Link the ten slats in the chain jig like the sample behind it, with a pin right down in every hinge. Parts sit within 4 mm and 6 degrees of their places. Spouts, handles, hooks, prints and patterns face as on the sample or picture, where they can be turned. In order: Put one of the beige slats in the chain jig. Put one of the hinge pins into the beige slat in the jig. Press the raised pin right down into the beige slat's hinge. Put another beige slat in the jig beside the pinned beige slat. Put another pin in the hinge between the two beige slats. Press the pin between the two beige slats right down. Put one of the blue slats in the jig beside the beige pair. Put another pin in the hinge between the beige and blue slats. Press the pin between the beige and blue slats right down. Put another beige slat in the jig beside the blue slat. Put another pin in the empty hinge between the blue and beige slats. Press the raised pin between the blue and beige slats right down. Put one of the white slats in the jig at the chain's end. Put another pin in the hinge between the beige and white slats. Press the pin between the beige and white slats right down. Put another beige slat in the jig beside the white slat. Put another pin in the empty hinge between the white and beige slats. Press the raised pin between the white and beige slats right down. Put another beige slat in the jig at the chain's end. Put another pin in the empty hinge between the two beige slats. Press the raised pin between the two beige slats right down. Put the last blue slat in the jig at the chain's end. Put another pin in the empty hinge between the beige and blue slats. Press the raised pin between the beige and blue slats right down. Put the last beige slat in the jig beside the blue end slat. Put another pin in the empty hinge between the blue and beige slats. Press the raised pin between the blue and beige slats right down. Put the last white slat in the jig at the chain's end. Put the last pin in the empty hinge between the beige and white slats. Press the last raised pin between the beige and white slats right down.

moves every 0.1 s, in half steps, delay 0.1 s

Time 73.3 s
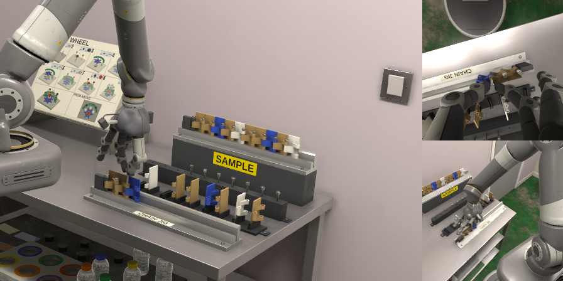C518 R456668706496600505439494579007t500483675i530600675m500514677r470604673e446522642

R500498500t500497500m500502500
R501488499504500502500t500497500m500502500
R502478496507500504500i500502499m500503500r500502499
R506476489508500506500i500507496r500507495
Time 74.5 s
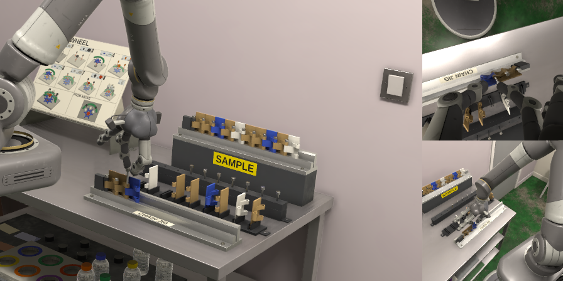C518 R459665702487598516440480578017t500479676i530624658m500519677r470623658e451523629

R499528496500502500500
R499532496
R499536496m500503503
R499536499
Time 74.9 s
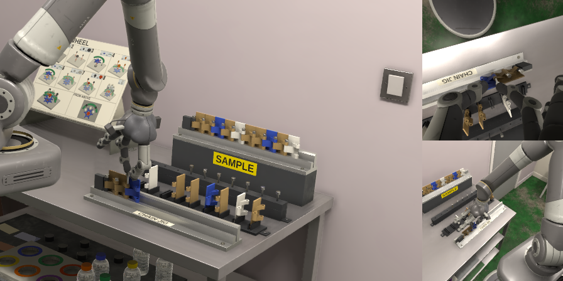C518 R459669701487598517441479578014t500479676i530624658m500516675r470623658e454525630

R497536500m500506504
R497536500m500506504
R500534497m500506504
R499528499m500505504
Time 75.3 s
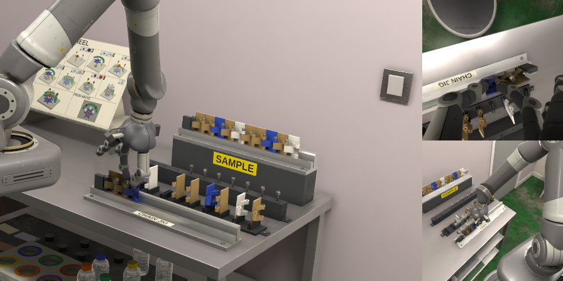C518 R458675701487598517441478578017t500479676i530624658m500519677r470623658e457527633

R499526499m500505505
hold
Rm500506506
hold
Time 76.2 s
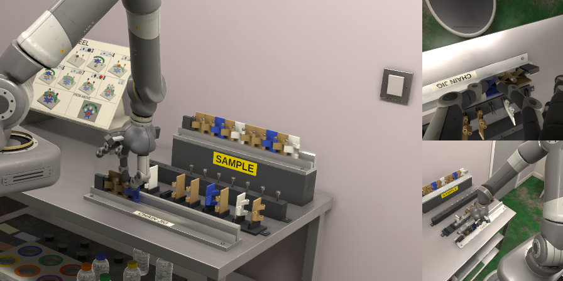C518 R458675701487597519441477577017t500479676i530624658m500519677r470623658e457527632

hold
hold
R499528499
hold
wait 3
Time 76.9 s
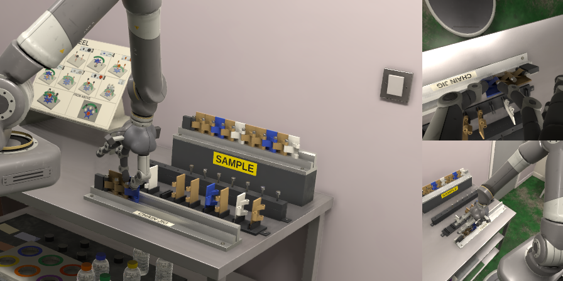C518 R459675701487597519441477577019t500479676i530624658m500520678r470623658e457528631

R497514500
R497496500
R499470501493504498500m500506504
R504448504496510498500
R513454507497530497500m500495496
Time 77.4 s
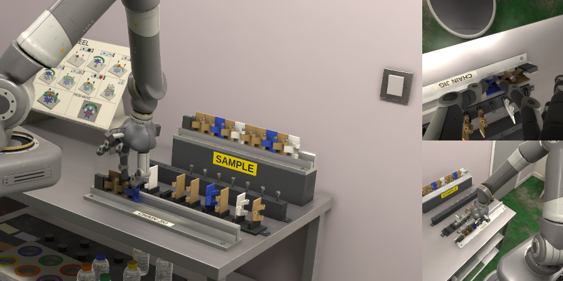C518 R459670701487598517443479579024t500479676i530624658m500526683r470623658e452523629

R521478510499550499500m500494495
R528494518497568500500
R532500519497582500500m500498498
R534500520499586499500i500501499
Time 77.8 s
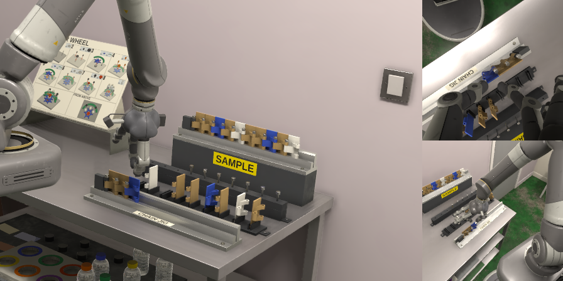C518 R464665704495598519481481596018t500479676i530624658m500520679r470623658e444519636

R535500522499586499500
R535500522499586499500
R536500521499586499500
R534500520499586499500
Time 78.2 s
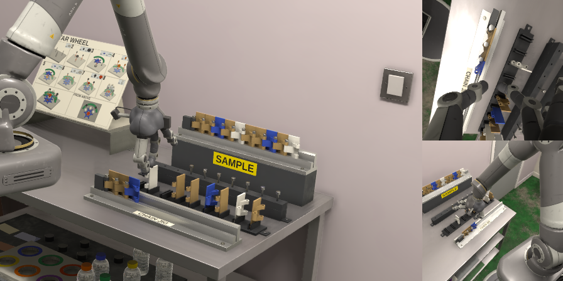C518 R472665709508598517544482588018t500479676i530625657m500520678r470623658e435518648

R535500522499586499500
R536500521497586500500
R536502521499586501500
R536502523500586500500e488524553
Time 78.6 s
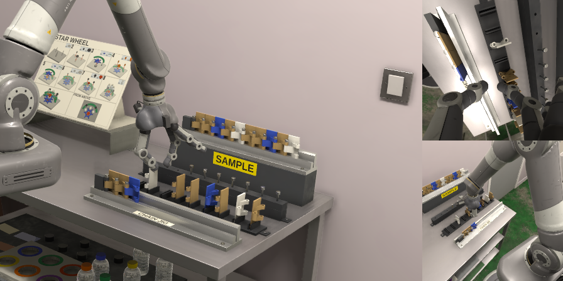C518 R480665713515599507589483542018t500479676i530625657m500520678r470623658e430522660

R536502523499586499500
R536500521497586500500
R536502521500584500500
R532510519500572500500
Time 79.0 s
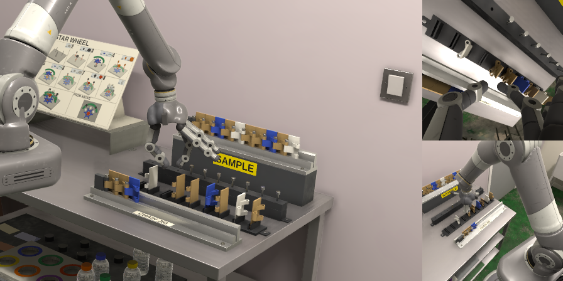C518 R488665718515599496596484478018t500479676i530625657m500520678r470623658e428528672

R525518515500556500500
R514534509500534500500
R506546503500516500500
R503538500
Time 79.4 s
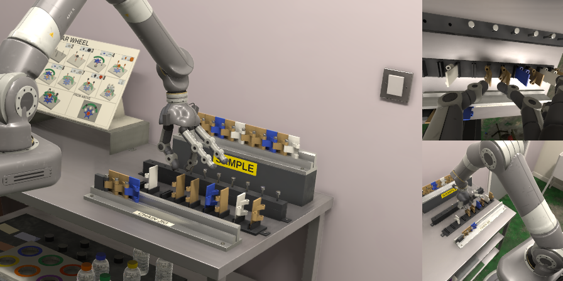C518 R492671721512599490582484445018t500479676i530625657m500520678r470623658e431536680

R501522499501500499500
R500508500
hold
hold
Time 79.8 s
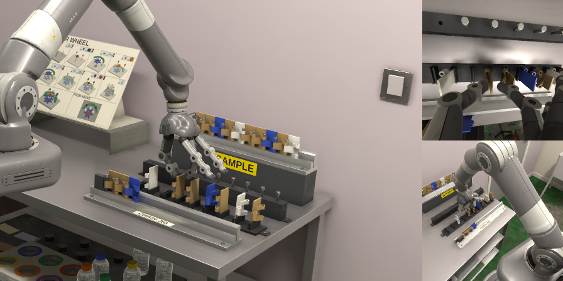C518 R493675721513599491581484444018t500479676i530625657m500520678r470623658e431537681

hold
R499500499
hold
hold
hold
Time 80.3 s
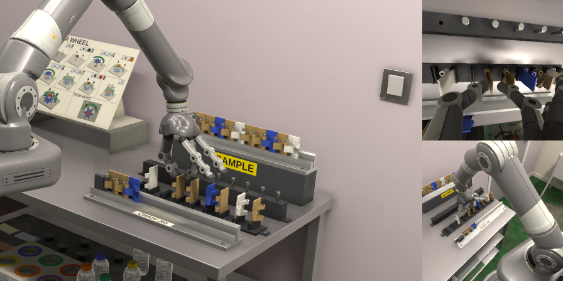C518 R493675721513599491581484444018t500479676i530625657m500520678r470623658e431537681

R500502500t500505500m500495500
hold
R500502500m500495500
R500502500t500505500m500495500
R500504500t500505500m500495500
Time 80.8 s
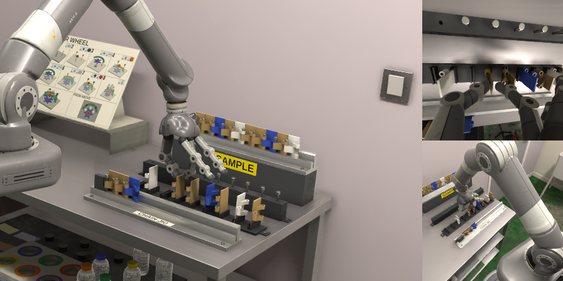C518 R493676721513599491581484444008t500483676i530625657m500514678r470623658e431537681

Rm500495500
R500502500t500505500m500495500
Rt500501500m500498499
R500496500t500508496i500496503m500485493r500499501
R500486500t500516491i500493506m500472484r500496504
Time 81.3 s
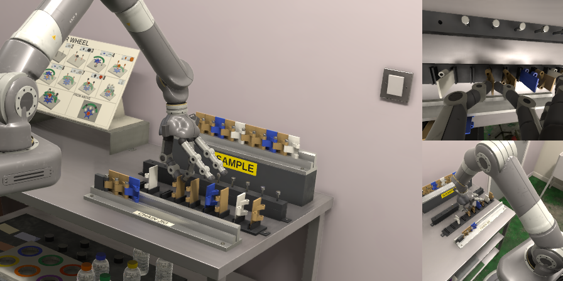C518 R492676721513599491581484444001t500487676i530625657m500511679r470623658e431538681

R501462499500498500500t500523487i500493506m500464478r500492507
R499446496500496500500t500522488i500492506m500466479r500491507
R492448489500486500500i500492506r500492506
R485460478500470500500t500521489i500492506r500492506
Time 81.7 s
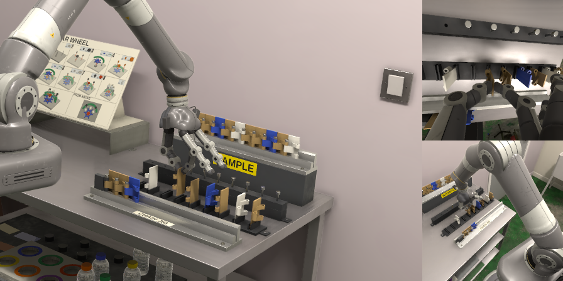C518 R492667720513599491583484446000t500489675i530616664m500509677r470615665e429532676

R477476464500450500500i500492505m500466480r500492505
R468488453499434501500i500492505r500493505
R464494448499426501500i500492505r500496502
R464496451500422500500i500492505r500496502
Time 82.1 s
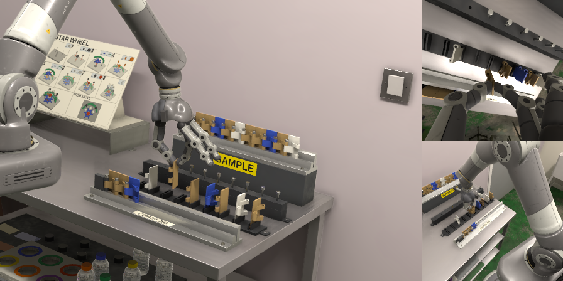C518 R487663712516599497598484485000t500489675i530606670m500509677r470607671e427522664

R464500457500420500500i500492504r500500499
R465502461499420501500
R467504463500420503500i500496502
R467504465500422503500i500496502
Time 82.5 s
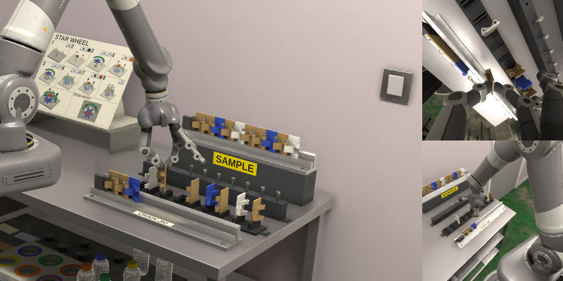C518 R479663703514599507588484544000t500489675i530598675m500509677r470601675e429517651

R472502471499434501500
R479502478499450501500
R488502487500468500500
R495500491501484501500
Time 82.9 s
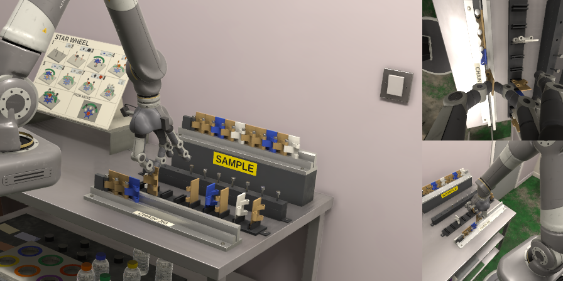C518 R473663697510599512560485579000t500489675i530595677m500509677r470601674e430515643

R496500496500494503500
hold
R500500503500500500500
R500500500
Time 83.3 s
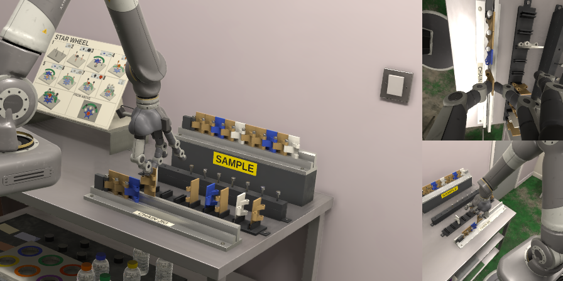C518 R472663697508599513556485581000t500489675i530594677m500509677r470601674e431515642

hold
hold
hold
R500504503
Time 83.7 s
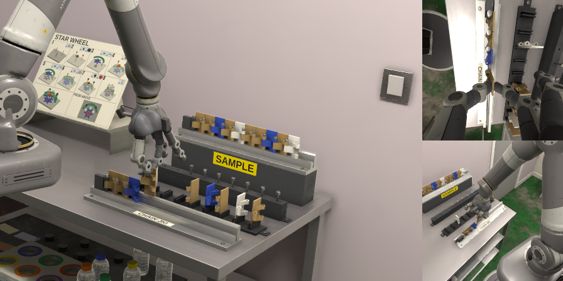C518 R472663697509599513556485581000t500489675i530594677m500509677r470601674e431515642

R500510503497500500500
R500516503
R500520500
R501522499
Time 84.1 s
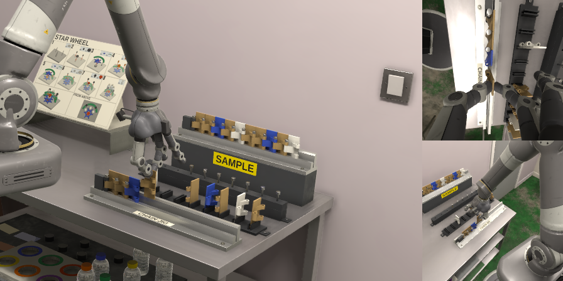C518 R472667697509599511556486582000t500489675i530594677m500509677r470601674e433516645

R500522500
R500522500
R500522500
R499520499
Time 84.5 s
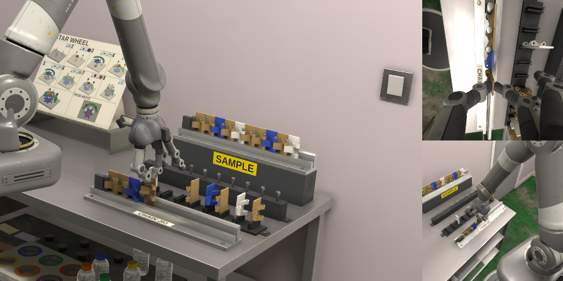C518 R472672697509599511556486582000t500489675i530594677m500509677r470601674e436519648

R500518500
R499514501
R499510501
R496506501
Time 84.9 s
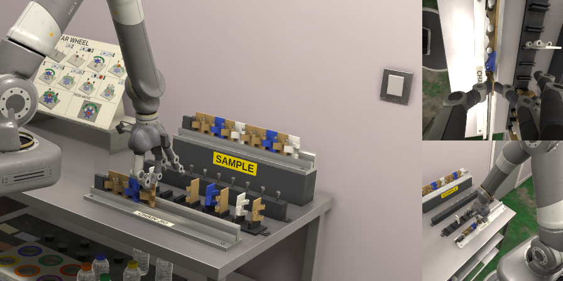C518 R472675697509599511556486582000t500489675i530594677m500509677r470601674e437520650

R493502504
R490500507
R490500507
R490498507
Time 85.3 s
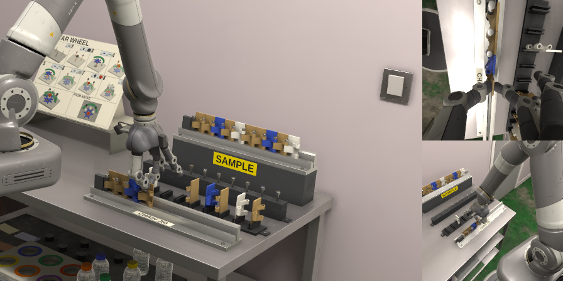C518 R470675699509599511556486582000t500489675i530594677m500509677r470601674e437520652

R491498505
R493500504
R494500503
hold
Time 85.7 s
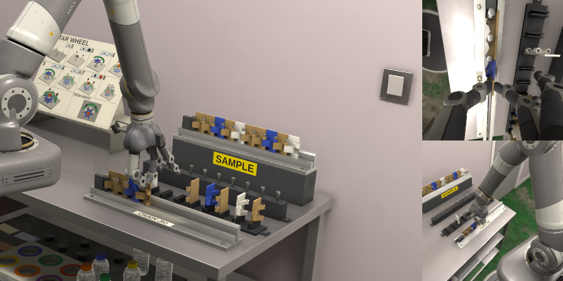C518 R469675700509599511556486582000t500489675i530594677m500509677r470601674e435520652

hold
hold
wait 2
R500500500t500511495m500481491r500504498
Rt500501500m500499500r500501500
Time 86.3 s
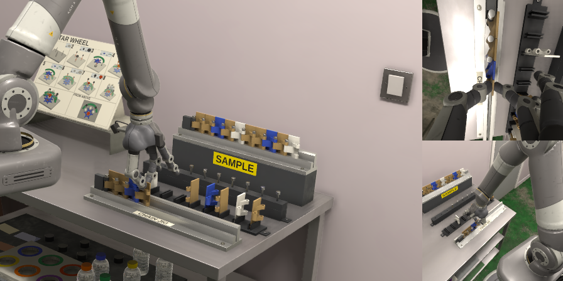C518 R469675700509599512556486582000t500489675i530594677m500509677r470602674e435520652

Rt500498500m500501500
R500496500t500497500m500502500
R500484500t500496499m500503499
R500472500t500492500i500509496m500508500r500508495
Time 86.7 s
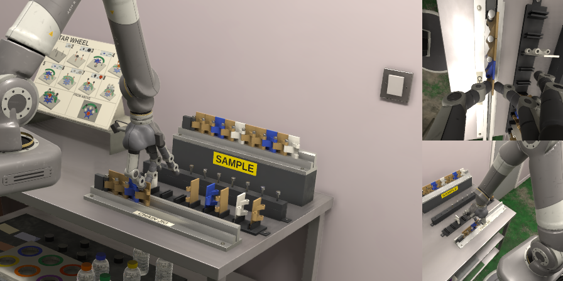C518 R469674700509599512556486582003t500485675i530594677m500512678r470600675e435519651

R503458506500496500500t500489500i500517491m500511500r500516489
R510452516500488500500t500491501i500521487r500513491
R523466536499472501500i500519487r500515489
R536488557497458503500i500513490e548522501
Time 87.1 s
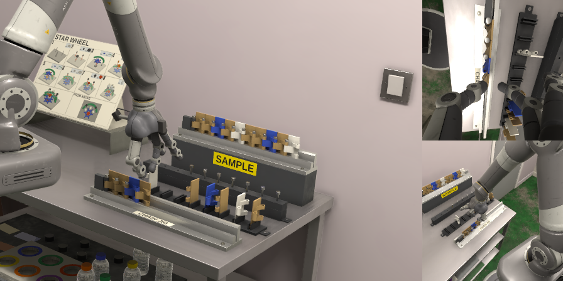C518 R471665704508599512547486587023t500476675i530615665m500522678r470611668e433517647

R547502575497446503500i500509493r500509493
R552504583496438501500r500505496
R552502586497434500500i500503497r500506495
R551502587497434500500
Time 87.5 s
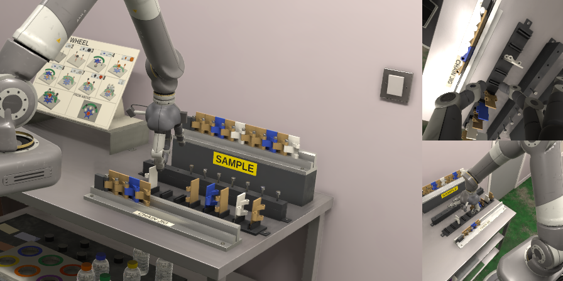C518 R482665721501599511504489599024t500475676i530624658m500523678r470621660e448527651

R552502586499436499500i500501499
R552502589499436499500i500504496
R551502587499436499500r500502498
R549506583499438499500i500504496
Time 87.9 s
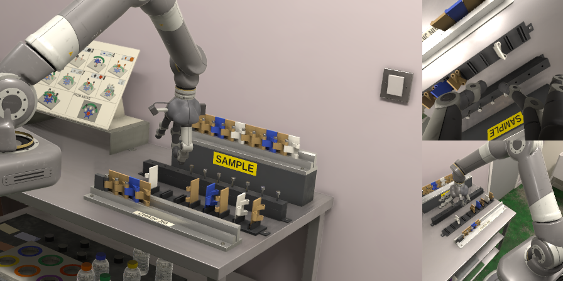C518 R493666740496600507456492589025t500475676i530622660m500523678r470623659e460543660

R541516569500448497500i500503497
R529528550500462497500r500503497
R516540529501480499500i500503497
R507546513501492499500
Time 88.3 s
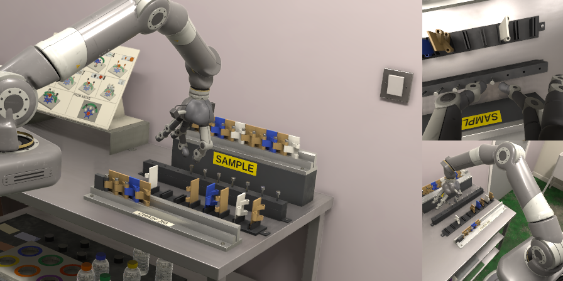C518 R499672752494600505431492572025t500475676i530621660m500523678r470623659e465557669

R504536502
R501520499i500503497
R500508500501500499500
hold
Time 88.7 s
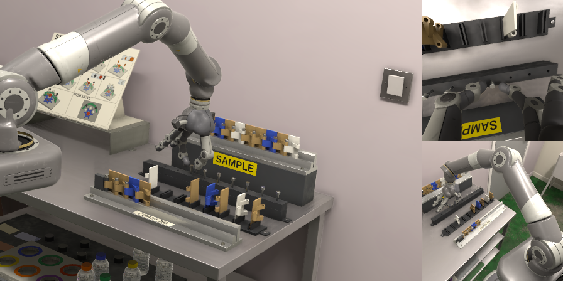C518 R500677752495600505431493572025t500475676i530620661m500523678r470623659e466560670

Ri500503497
hold
Ri500503497
Ri500503497
Ri500506494
hold
Rt500503500m500496500r500502498
Rt500504500
R499502499m500496500
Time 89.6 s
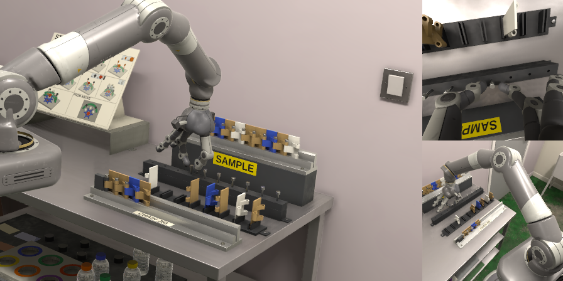C518 R500677752495600505431493572020t500477676i530619662m500521678r470622660e466560670

Rt500504500m500496500
R501502499t500504500m500496500
Rt500504500m500496500
R500502500t500504500m500496500
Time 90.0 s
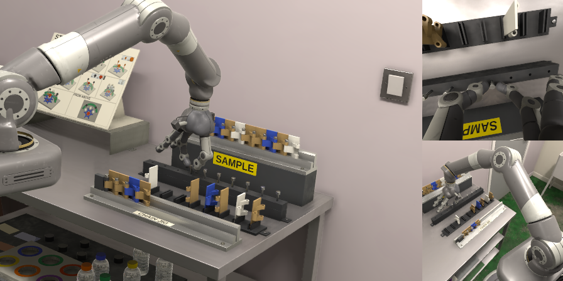C518 R500678752495600505431493572012t500481675i530619662m500516678r470622660e466560670

Rt500504500m500496500
R500498500t500499500m500499500
R500492500t500502499i500505496m500494498r500502498
R500482500t500506497i500501499m500489495r500498502
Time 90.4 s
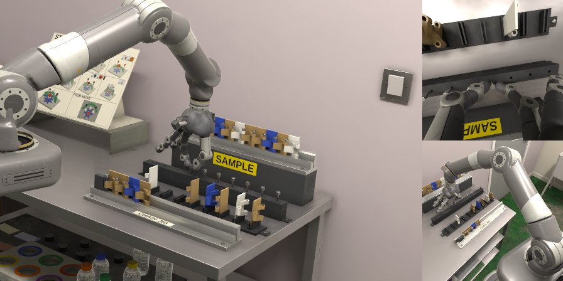C518 R500677752495600505431493572009t500482676i530619662m500515678r470621660e466560670

R499460499t500509497i500496503m500486494r500494505
R497440497t500509497i500492506r500492506
R489430483500502500500t500509497i500493505r500491506
R475432466i500497502r500493505
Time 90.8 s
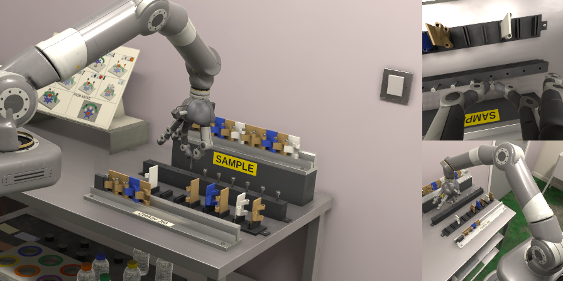C518 R499666751495600506431493572007t500484675i530609669m500513677r470613667e464552667

R457452441499504501500i500499500m500487495r500492505
R445476422499506501500r500492505
R438492410499508501500
R437498408499506501500i500504497r500494503
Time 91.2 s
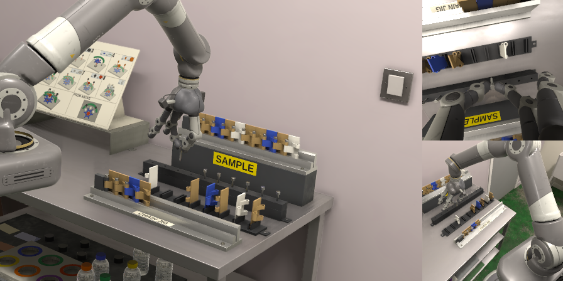C518 R488659735496600506434493575007t500484675i530603673m500514678r470604672e457536655

R434498408499506501500e466442441
R434498408499508501500r500496502
R437498408499506501500r500495502
R438500412499506501500
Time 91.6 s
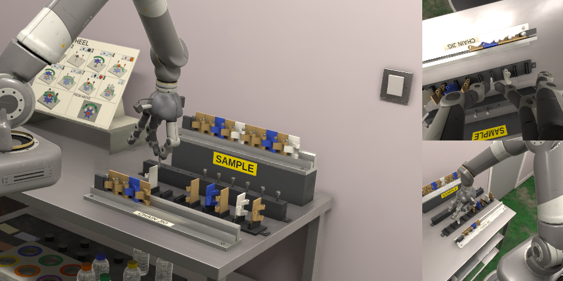C518 R473659714496600506438493578007t500484675i530602674m500514678r470599674e448523642

R448504428
R460508444499502501500r500497501
R477510464
R488508481
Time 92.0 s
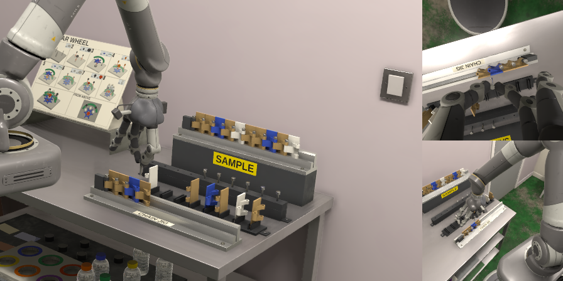C518 R464660702496600506439493579007t500484675i530602674m500514678r470595676e441518637

hold
R499500499
hold
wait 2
R500506500
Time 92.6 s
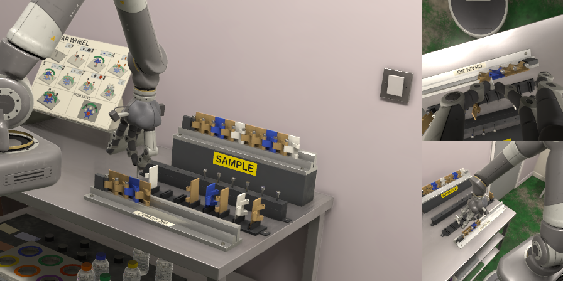C518 R464661701496600506439493579007t500484675i530602674m500514678r470594676e441518636

R500512500
R500518500
R500522500
R500520500
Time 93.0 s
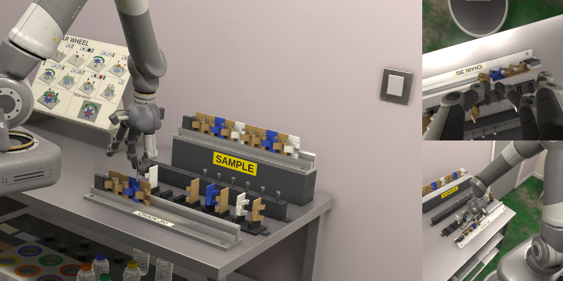C518 R464664701496600506439493579007t500484675i530602674m500514678r470594676e443519638

R500516500
R500512500
R500510500
R500508500
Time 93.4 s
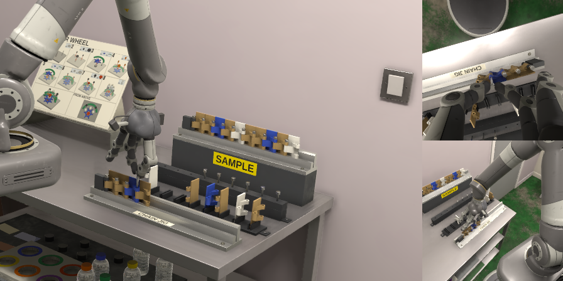C518 R464667701496600506439493579007t500484675i530602674m500514678r470594676e445521640

R501506499
hold
hold
hold
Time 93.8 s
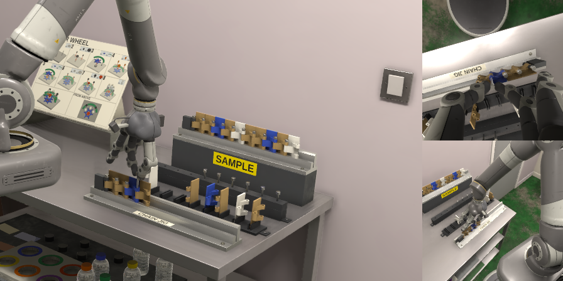C518 R464668701496600506439493579007t500484675i530602674m500514678r470594676e445521640

R500502500t500506498i500505497m500490496
Rt500502499i500502499m500497499
Rt500499500i500501500m500501500
R500498500t500498500m500502500
R500488500501500501500t500496500m500503500
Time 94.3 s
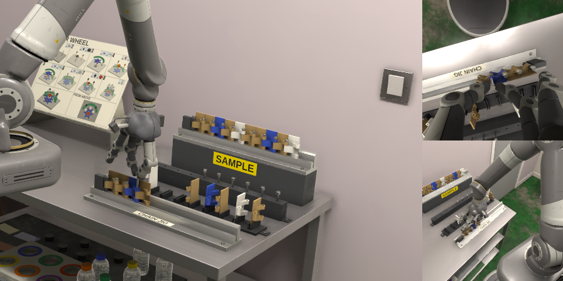C518 R464668701496600506439493579010t500482675i530602674m500516678r470594676e445521640

R502478496504500504500i500498501
R506476489508500506500i500503499m500502500r500506497
R510480482511500509500i500513491m500502500r500518491
R512490480510500510500t500499500i500512492r500520489
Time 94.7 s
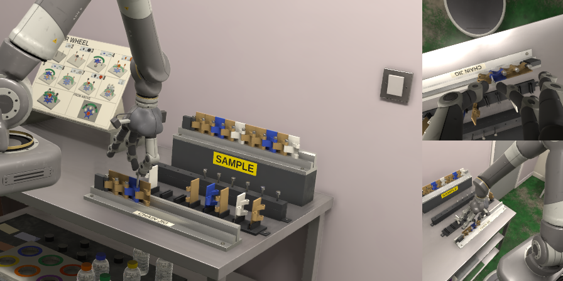C518 R465663699492599511440486579015t500480675i530606671m500518678r470601673e445519633

R510500482508500509500i500515488r500516490
R506506489507500504500m500501500r500513490
R503510494i500508493r500511491
R500514497501500501500
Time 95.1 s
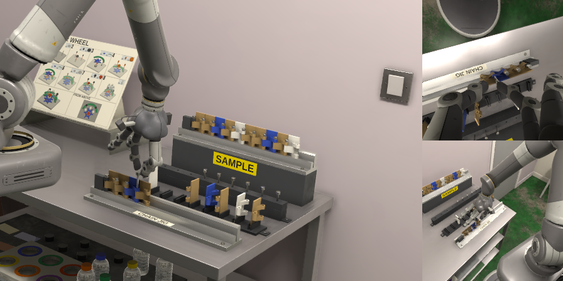C518 R466664696488598516440480578017t500479675i530615665m500519678r470620661e448520628

R500516500i500505496
R500520500r500502498
R497528497
R497532497i500505496m500502502
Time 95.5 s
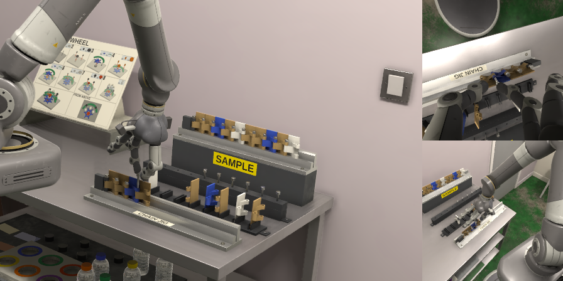C518 R466667696487598517440479577016t500479675i530617663m500518676r470624657e451522628

R500534497i500505496m500502503
R499534499i500505496m500504504
R499536499i500505496
R499536499m500504504
